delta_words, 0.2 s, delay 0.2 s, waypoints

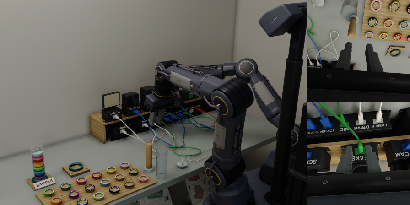R 28 638 1775, -35 82 46, -80 0 -60, 22. L 9 546 1321, -18 95 25, -80 0 -61, 25. Base. Camera 1593, 0 34 94, 100 0 0

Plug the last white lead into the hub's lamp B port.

R right 37 up 8 near 26 cw 7 open 5 L right 0 tipaway 0 B500500500
